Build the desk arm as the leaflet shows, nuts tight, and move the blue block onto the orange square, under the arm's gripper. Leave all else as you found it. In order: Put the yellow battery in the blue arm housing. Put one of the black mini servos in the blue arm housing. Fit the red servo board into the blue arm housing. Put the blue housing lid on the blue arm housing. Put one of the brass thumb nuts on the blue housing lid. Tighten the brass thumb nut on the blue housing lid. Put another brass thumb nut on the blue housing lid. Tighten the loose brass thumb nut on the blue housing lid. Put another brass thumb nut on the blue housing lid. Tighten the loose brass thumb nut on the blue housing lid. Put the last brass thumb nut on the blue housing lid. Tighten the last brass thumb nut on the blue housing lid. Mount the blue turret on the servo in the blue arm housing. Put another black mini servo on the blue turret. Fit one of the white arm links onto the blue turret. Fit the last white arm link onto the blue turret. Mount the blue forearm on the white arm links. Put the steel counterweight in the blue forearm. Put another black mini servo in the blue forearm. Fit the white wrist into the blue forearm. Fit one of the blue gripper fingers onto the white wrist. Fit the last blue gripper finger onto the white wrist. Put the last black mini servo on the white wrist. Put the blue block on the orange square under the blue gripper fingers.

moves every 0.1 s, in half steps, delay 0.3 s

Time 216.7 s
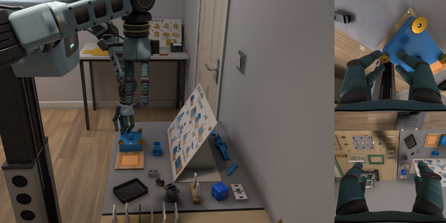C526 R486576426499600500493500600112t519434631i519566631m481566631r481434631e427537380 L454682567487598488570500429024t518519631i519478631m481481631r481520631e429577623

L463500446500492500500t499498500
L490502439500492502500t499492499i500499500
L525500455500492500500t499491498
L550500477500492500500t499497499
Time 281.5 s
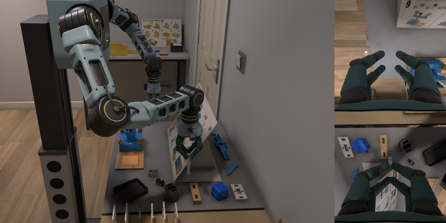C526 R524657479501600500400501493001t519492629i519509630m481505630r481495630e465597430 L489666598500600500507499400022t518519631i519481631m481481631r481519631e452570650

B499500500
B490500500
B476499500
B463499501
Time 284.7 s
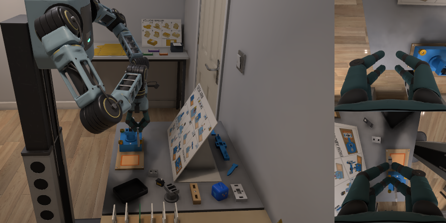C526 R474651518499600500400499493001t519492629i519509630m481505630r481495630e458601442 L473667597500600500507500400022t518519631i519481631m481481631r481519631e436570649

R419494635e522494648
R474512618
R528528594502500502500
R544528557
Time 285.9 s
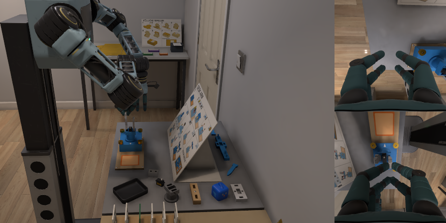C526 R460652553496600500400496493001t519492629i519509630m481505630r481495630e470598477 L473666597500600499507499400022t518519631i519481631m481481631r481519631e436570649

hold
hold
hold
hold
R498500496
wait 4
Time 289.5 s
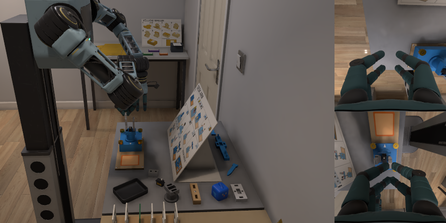C526 R460652553496600500400496493001t519492629i519509630m481505630r481495630e470598477 L473666597500600499507499400022t518519631i519481631m481481631r481519631e436570649

R498514498
R498516496
R498516496
R498516496
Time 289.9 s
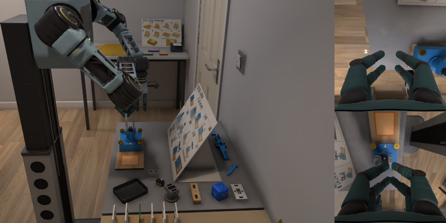C526 R460654553497600500400497493001t519492629i519509630m481505630r481495630e470598477 L473666597500600499507499400022t518519631i519481631m481481631r481519631e436570649

R498514498
R498512498
hold
hold
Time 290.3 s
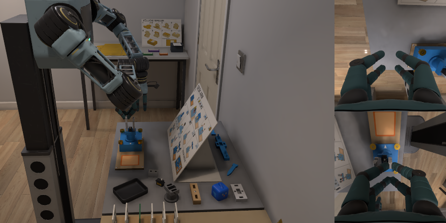C526 R460657553497600500400497493001t519492629i519509630m481505630r481495630e469599477 L473666597500600499507499400022t518519631i519481631m481481631r481519631e436570649

hold
R498500498
hold
hold
Rt500511495i500481490m500482490r500518490
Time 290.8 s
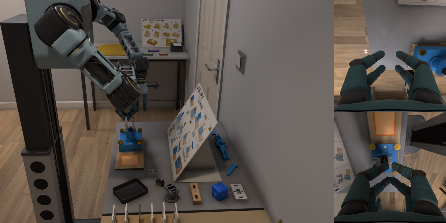C526 R460658553497600500400497493001t519492629i519509630m481505630r481495630e469599477 L473666597500600499507499400022t518519631i519481631m481481631r481519631e436570649

Rt499500500i500501500m500501500r500501500
Rt500498500i500502500m500502500r500498500
Rt500497500i500503500m500503500r500496500
hold
Rt500498500
Rt500499500m500504500r500496500
Rm500505500r500495500
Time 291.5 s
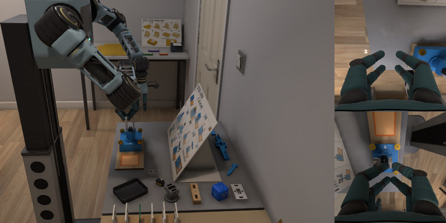C526 R460658553497600500400497493007t518489630i519512630m481508630r481492630e469599477 L473666597500600499507499400022t518519631i519481631m481481631r481519631e436570649

R498494498t500499501i500501501m500505501
R498488498t500498501r500497501
R498480498i500502501
R498474498
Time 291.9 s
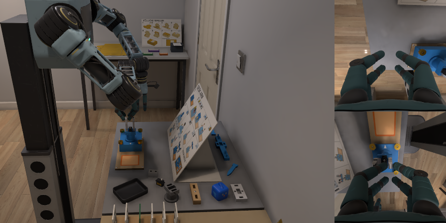C526 R460658553497600500400497493009t518487630i519513630m481513630r481487630e469599477 L473666597500600499507499400022t518519631i519481631m481481631r481519631e436570649

R498474498m500501500r500499500
hold
hold
R498496498
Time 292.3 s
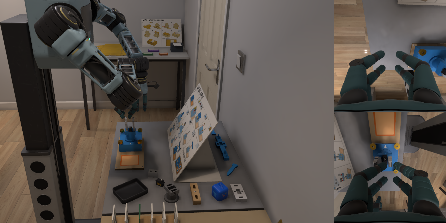C526 R460655553497600500400497493012t518486631i519514631m481514631r481486631e470598477 L473666597500600499507499400022t518519631i519481631m481481631r481519631e436570649

hold
hold
R501478482 L497466508t500511500i500489500m500488500r500512500
R507460462 L497432520
R517454423502500498500 L493396542
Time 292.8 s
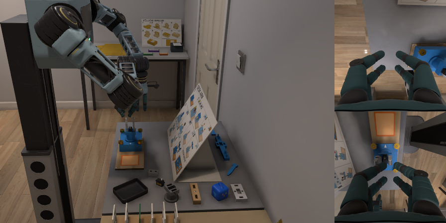C526 R460654553497600500400497493013t518486631i519515631m481515631r481485631e470598477 L473666597500600499507499400022t518519631i519481631m481481631r481519631e436570649

R528464386 L490378561
R534476360500500498500 L489376571
R537480346 L491384570
R539482344 L493418550
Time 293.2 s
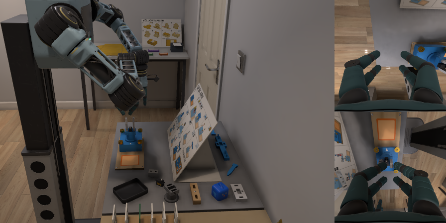C526 R463648544498600501400498493013t518486631i519515631m481515631r481485631e472597468 L473654602501600499507499400043t518530631i519470631m481470631r481530631e429561653

R539482342 L494452530502500502500
R539484342498500498500
R539484342
R537484342
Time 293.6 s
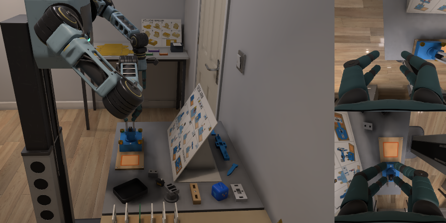C526 R469645521498600501400498493013t518486631i519515631m481515631r481485631e471591444 L472639611501600499507499400044t518530631i519470631m481469631r481531631e418552655

R537482342
R537482342
R539482344498500498500
R536484354
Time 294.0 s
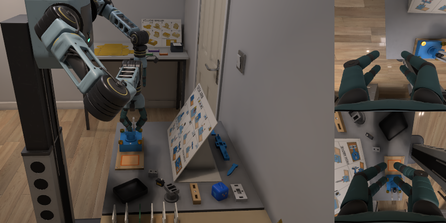C526 R475642497499600501400499493013t518486631i519515631m481515631r481485631e462579421 L472639612500600500507500400044t518530631i519470631m481469631r481531631e418551655

R533484368
R522488407
hold
hold
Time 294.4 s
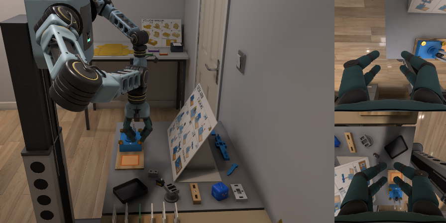C526 R480640476500600501400500493013t518486631i519515631m481515631r481485631e452568409 L472639612500600500507500400044t518530631i519470631m481469631r481531631e418551655

hold
hold
hold
hold
